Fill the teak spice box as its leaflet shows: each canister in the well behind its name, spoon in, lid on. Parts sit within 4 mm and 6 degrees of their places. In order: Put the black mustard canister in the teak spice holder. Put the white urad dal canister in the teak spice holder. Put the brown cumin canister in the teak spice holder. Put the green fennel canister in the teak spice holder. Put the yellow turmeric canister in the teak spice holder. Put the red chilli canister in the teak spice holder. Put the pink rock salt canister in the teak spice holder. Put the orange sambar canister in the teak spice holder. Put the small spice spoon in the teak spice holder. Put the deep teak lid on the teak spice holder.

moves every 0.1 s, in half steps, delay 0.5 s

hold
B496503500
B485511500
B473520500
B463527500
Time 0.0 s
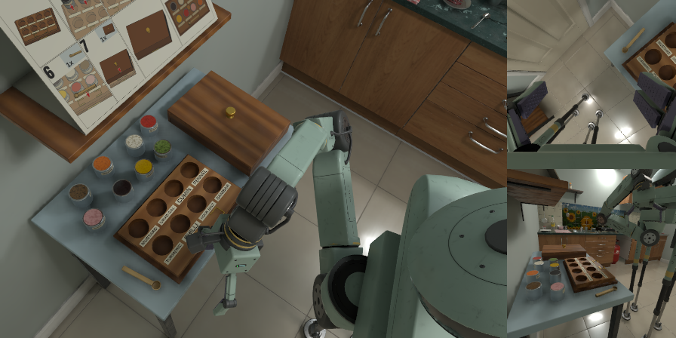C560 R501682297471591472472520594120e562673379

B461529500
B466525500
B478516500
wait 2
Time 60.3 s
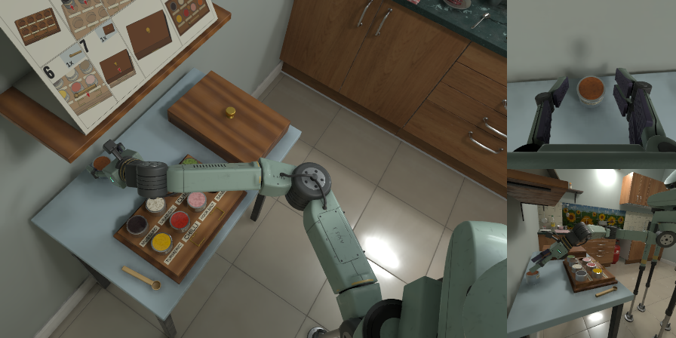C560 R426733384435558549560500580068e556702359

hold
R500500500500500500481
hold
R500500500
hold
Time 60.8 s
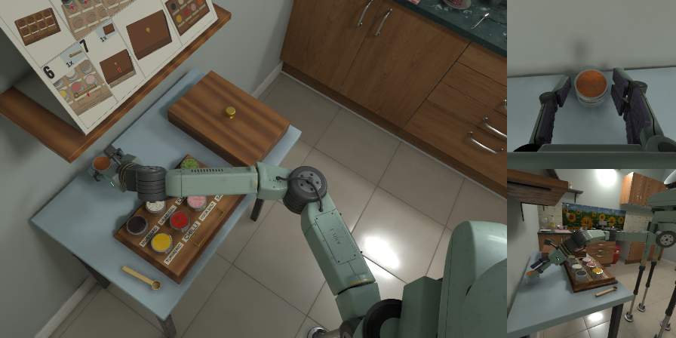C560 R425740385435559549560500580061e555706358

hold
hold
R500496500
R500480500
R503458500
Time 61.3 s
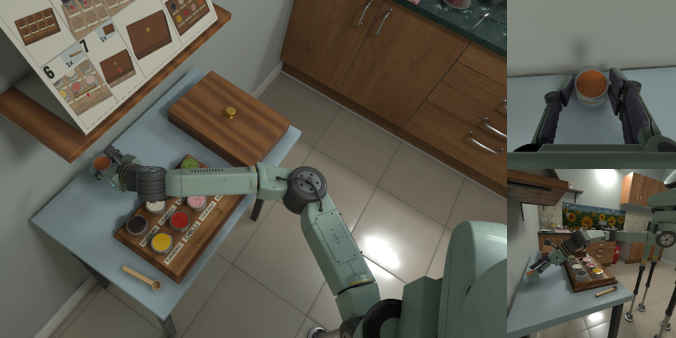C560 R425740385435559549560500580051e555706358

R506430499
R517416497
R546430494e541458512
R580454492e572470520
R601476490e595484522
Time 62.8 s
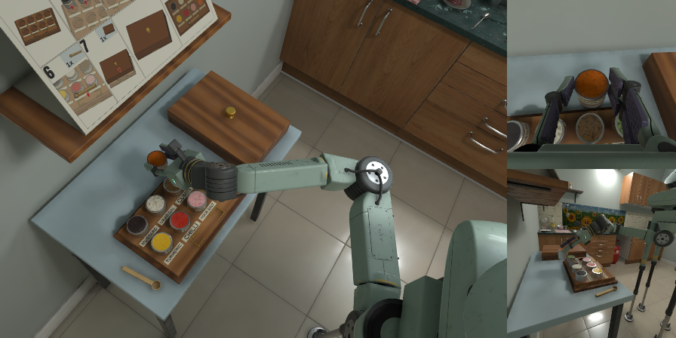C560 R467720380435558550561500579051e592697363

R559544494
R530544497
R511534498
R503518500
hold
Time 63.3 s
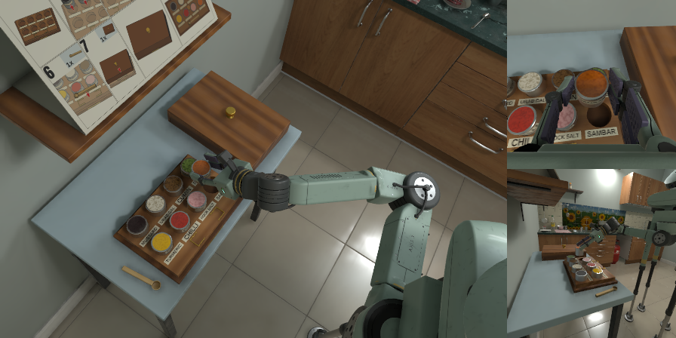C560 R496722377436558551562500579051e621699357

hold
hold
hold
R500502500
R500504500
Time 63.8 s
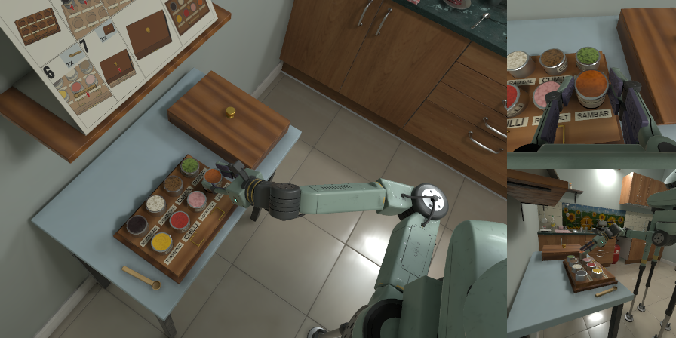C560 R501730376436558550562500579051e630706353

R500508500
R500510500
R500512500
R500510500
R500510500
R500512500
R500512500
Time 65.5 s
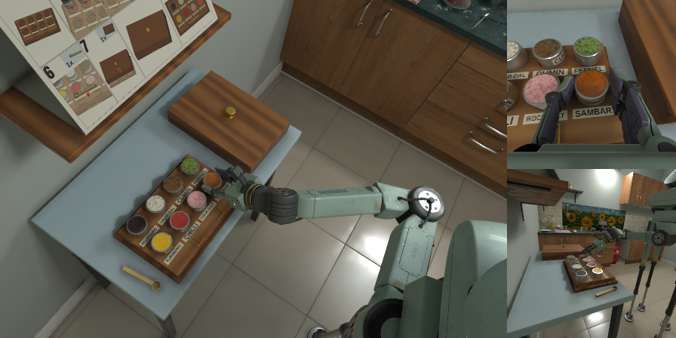C560 R501736376436558551562500578051e630710352

hold
R500490500
R500470500
R498454496498498499500
R493448490497498498500
R480458470493496492495
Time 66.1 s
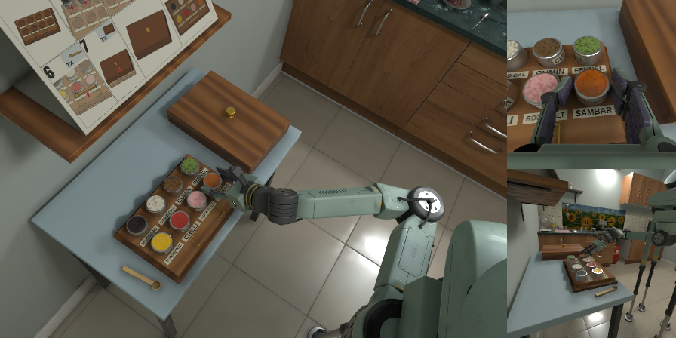C560 R501737376436558550562500578059e630710352

R461476442486494485500e443440528
R447492420483490480492e415440532
R442500410481490479500e402446530
R441502408480490476494
R439500406482490474500
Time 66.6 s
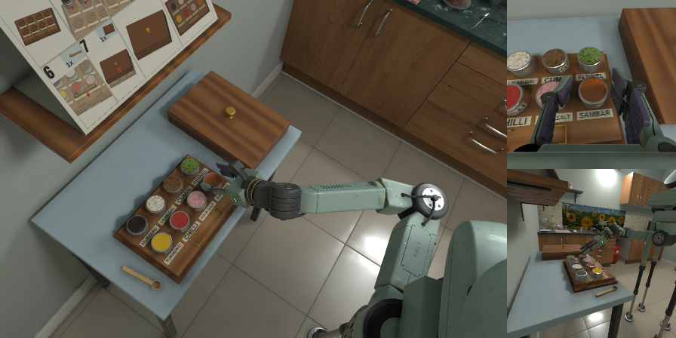C560 R501728375436559549561500579059e629704353

R442500410483490475494
R443502409483490475500
R444502410484490474495
R441500408486490472500
R442500410487490473495
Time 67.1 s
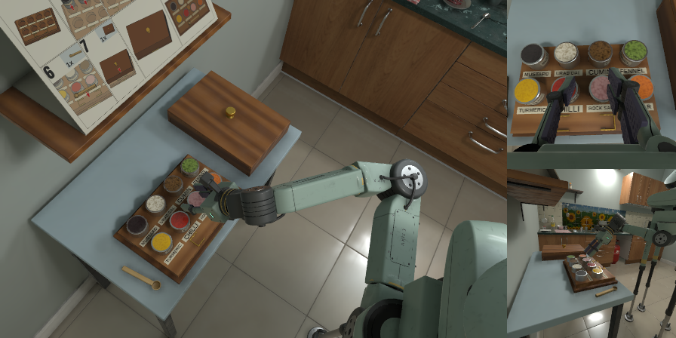C560 R487726354445577534555502584046e606689361

R445502413490490473500
R454510424492492477497
R466524445495494484500
R481542469497496490500
R491560486
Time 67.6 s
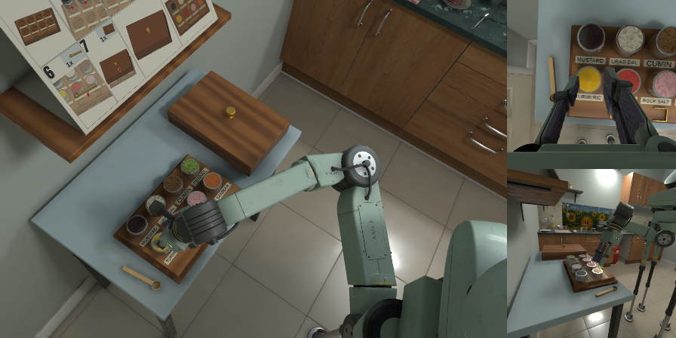C560 R472726329464592517548502588036e574680360

R498558499
R502544501
R502524501
hold
hold
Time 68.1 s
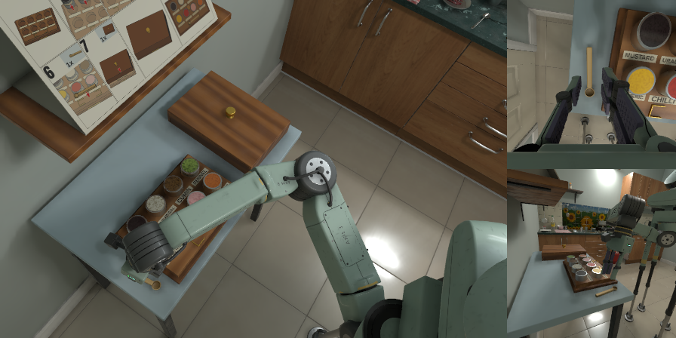C560 R461731312481598509542499591030e550679353

hold
R498514499
R498528499500500500491
R500530500
R502524501500500500478
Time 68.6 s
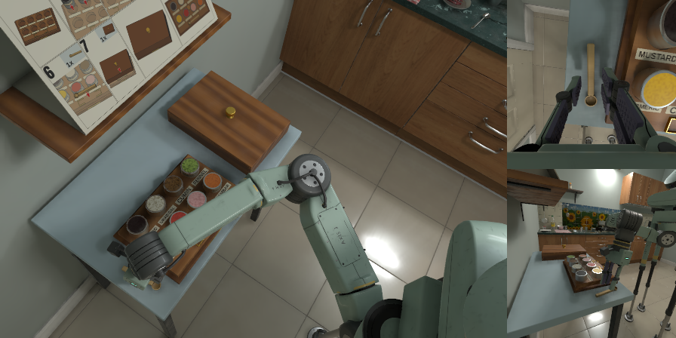C560 R461741312481598509542500591030e549683354

R500514500
hold
hold
R500498500
R503482502500504500500
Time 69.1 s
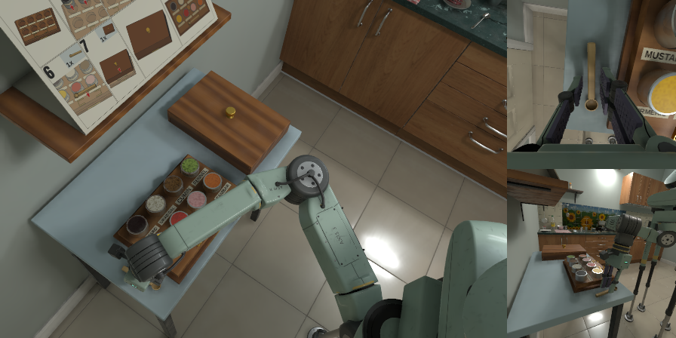C560 R461745312481598509542500591022e549685354

R509458509500510500500
R519430519500524500500
R529414528500540500500
R536422531500548500500
R540436534500552500500e532462501
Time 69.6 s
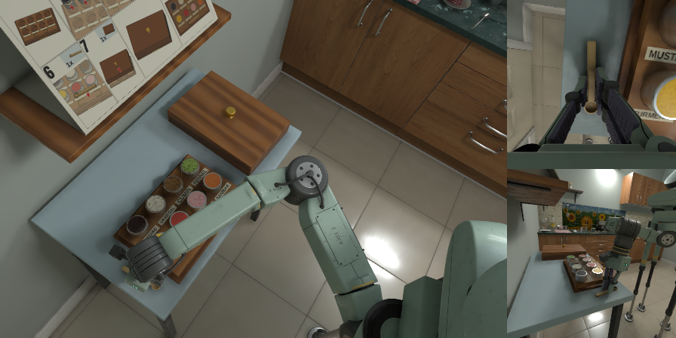C560 R461747312481598509542500591011e549686354

R542458538500554500500
R542478541498556499500
R542494538498556499500
R542502538501558498500
R542510538501556498500
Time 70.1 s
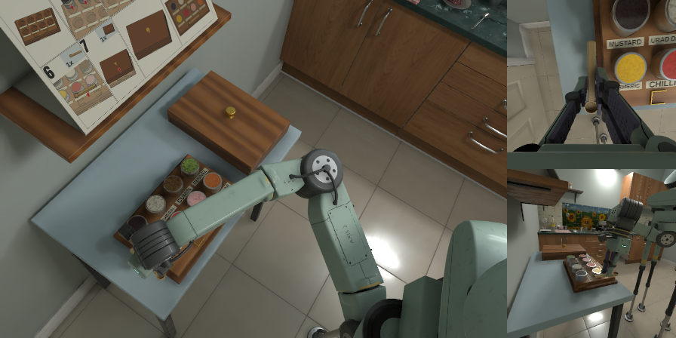C560 R466729317484598514564500576011e555676354

R542516538500556500500
R542518538500556500500
R542520538500554500500
R542522538500556500500
R542524538500556500500
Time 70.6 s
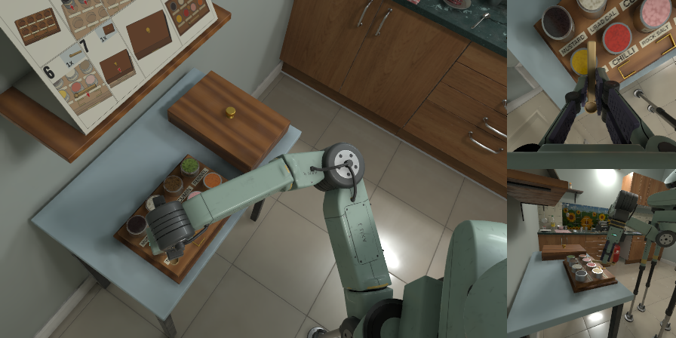C560 R478724327492598519594500534011e564670355

R541524535500554500500
R536526531500548497500e522510506
R525526523500534497500
R515524513500520500500
R506512505502508501500
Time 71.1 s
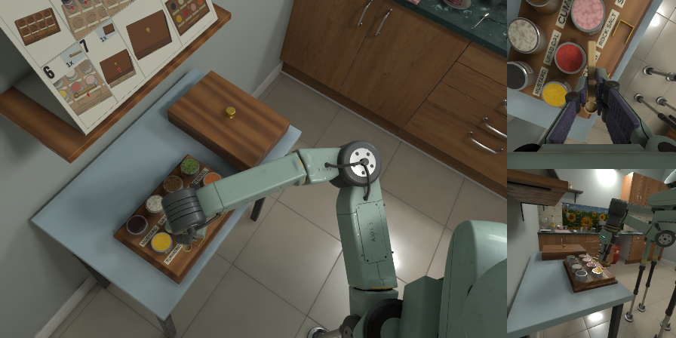C560 R489729338503598520598501482011e572668356

hold
R500500500500500500500
hold
hold
R500504500
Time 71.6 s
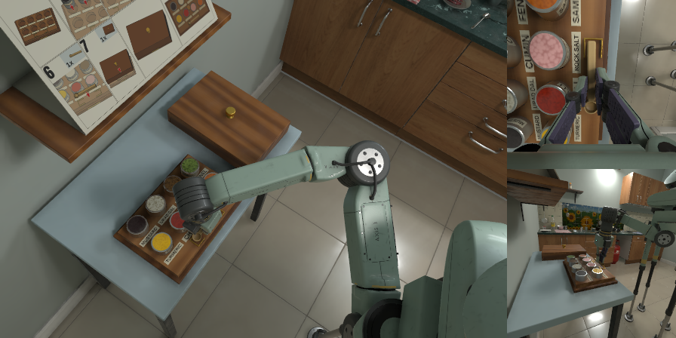C560 R497736345511598517585500448011e578670357

R500510500
R500512500
R500512500
R500512500
R500508500
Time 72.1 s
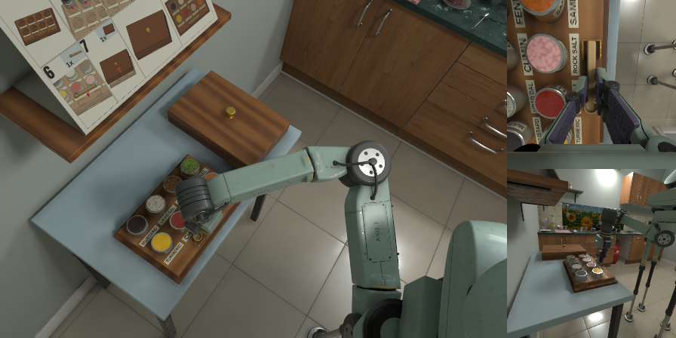C560 R497736345511598518585500447011e578670357

R500500500
hold
hold
hold
hold
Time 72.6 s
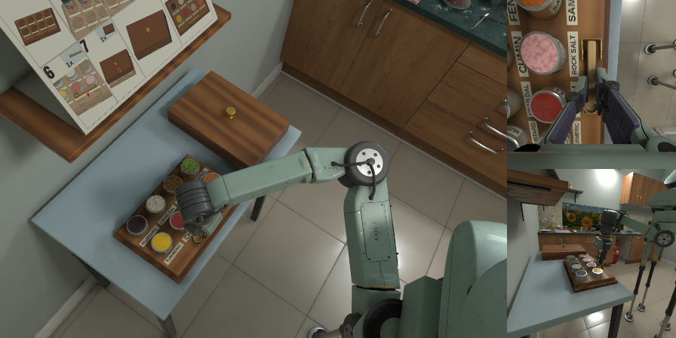C560 R497739345511598518585500447011e578671358

hold
R500500500500500500510
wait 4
R500486500
R500468500
R501458516502498504500
R505460538506494509505
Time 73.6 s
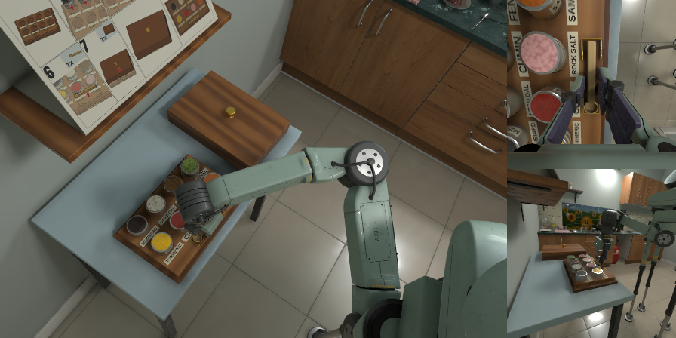C560 R497739345511598518585500447021e578671358

R508470567511486515500e554506504
R512480593519480519509e568538515
R514488607523478519500e571540512
R514490609525478516505e569524503
R516490608530480510500
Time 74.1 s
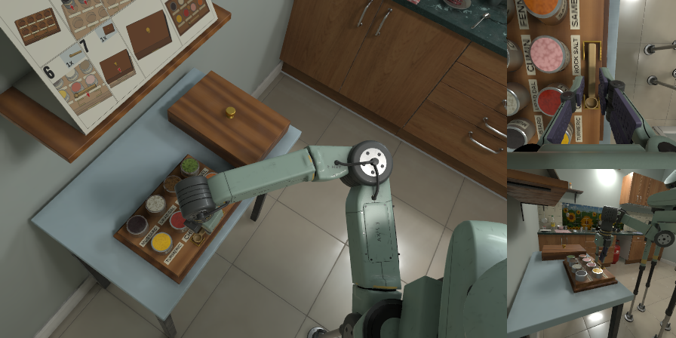C560 R498733346510598518585502447021e579669357

R516490608532480506504
R516490608534480500500
R516488608534482495505
R516488608535484489500
R516488608536486484505
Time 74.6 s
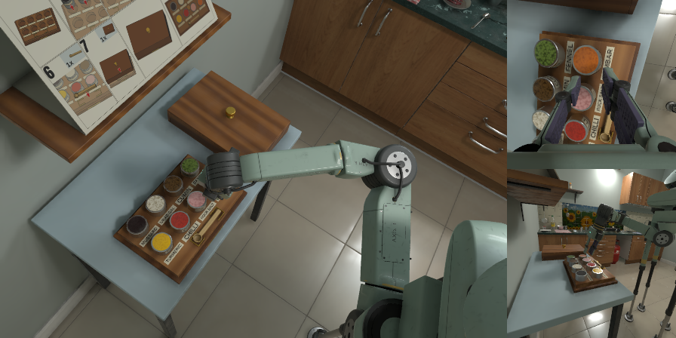C560 R500728370490594534591522464034e596674359

R516488608535486479500
R515490605533490475503
R515490598530492472500e476504505
R512490583525496476500e477520511
R508492560519498481500e479516509
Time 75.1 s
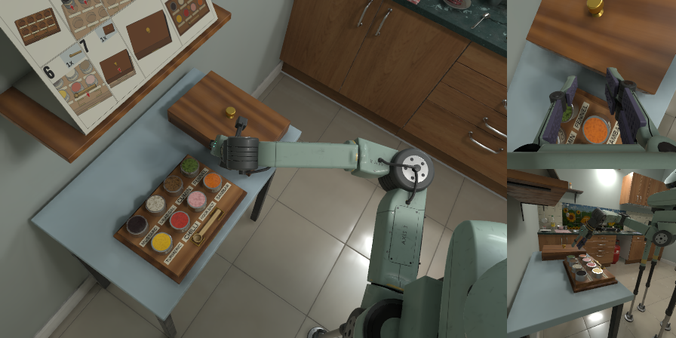C560 R505725399484580558595528488043e605674357

R506496539513498485500
R503498520507500490500
hold
hold
hold
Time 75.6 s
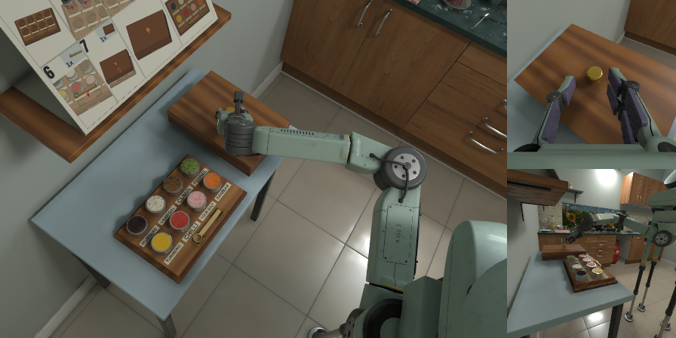C560 R509722426494564577600507502048e600675358

hold
hold
R498502499
hold
hold
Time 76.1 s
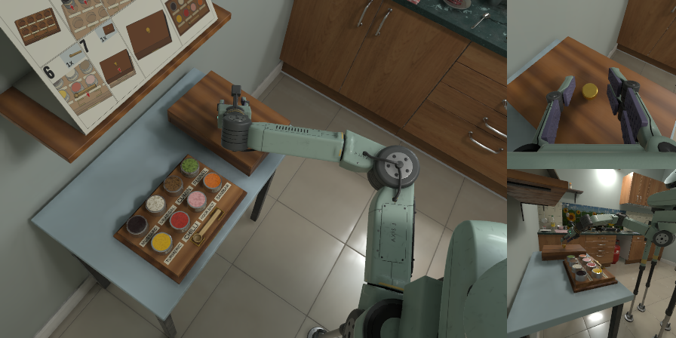C560 R510721431498560580600500502048e598675359

hold
R499510504
R499522509
R496534509
R497536508500500500490
R499528504
R500520500
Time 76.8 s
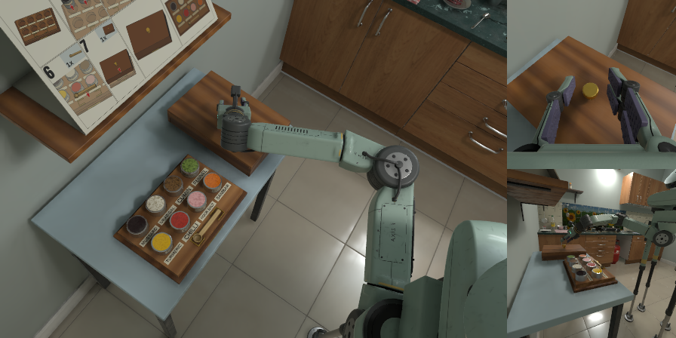C560 R509722431498560580600500502048e597675359

R500510500
hold
hold
R500500500500500500477
hold
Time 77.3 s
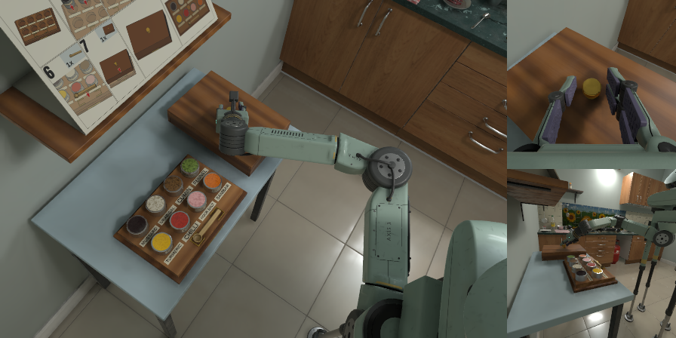C560 R509730433498560580600500502041e596680360

hold
hold
hold
hold
hold
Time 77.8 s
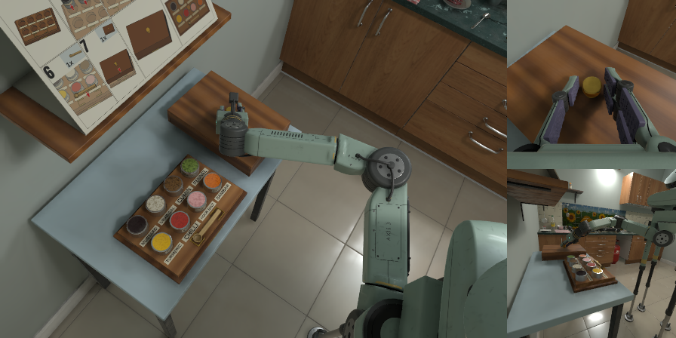C560 R509731433498560580600500502035e596680361

hold
R500496500
R500488500500498500500
R500476500502496501500
R500454500502496501500
R500440497502494501500
R495432486500488500500
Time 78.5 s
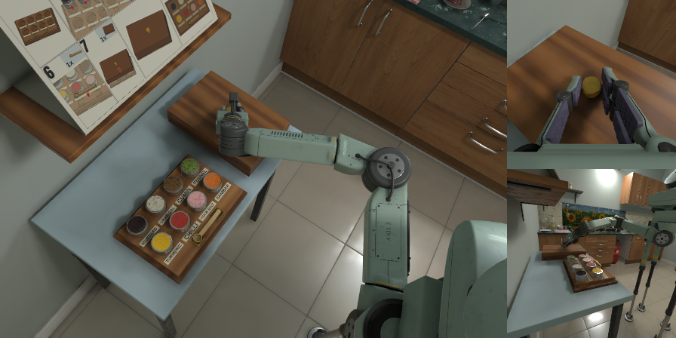C560 R509731433498560580600500502029e596680361

R493440475500482500500
R485452459503474500500
R480466446503468500500e544512495
R475478435500464500500e548522495
R476486431500460500500
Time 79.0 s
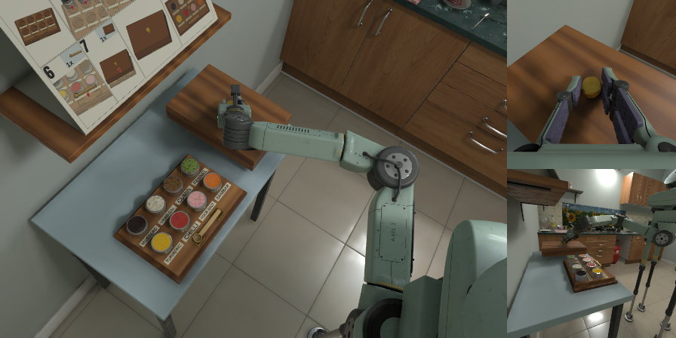C560 R509722433494560580600500507029e598677359

R476490431500460500500
R475494430500460500500
R475496430500460500500
R476494428502460501500
R477494429500462500500e527504490
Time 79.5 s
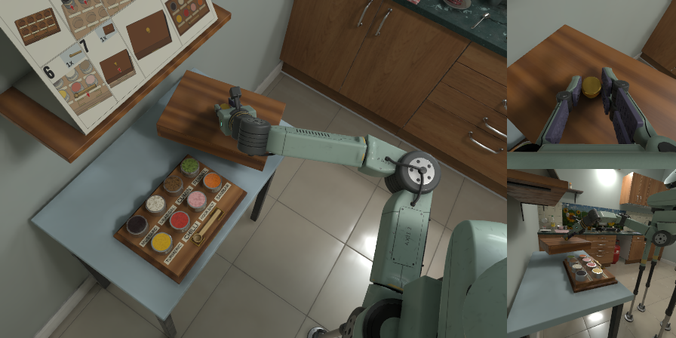C560 R504712419472560575594500535029e609676357

R476494428500462500500e524502490
R476494428500460500500e520508493
R476492428499460502500e518514496
R477492429499460502500e512512497
R476494428500460500500e507512500
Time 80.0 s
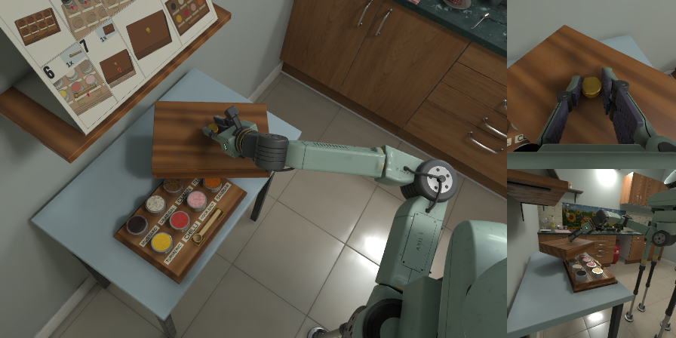C560 R497711400446559560574500567029e619678354

R476494428502462501500e503514502
R476492428500462503500
R478496432499460502500
R478500435500460500500
R481508441500464500500
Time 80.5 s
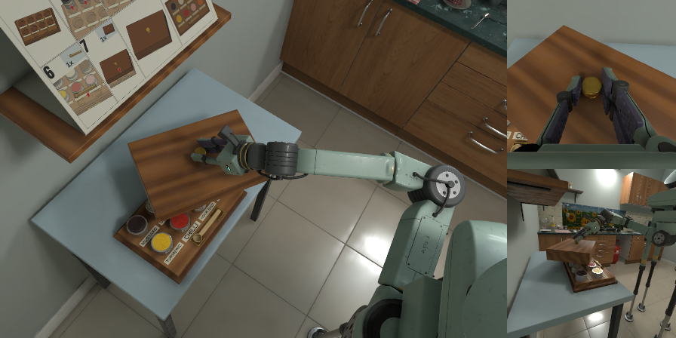C560 R491710381428560535544500590029e625680352

R486514451500468500500
R490518466499474502500
R496516485499486502500
R501508496500494500500
R501500498
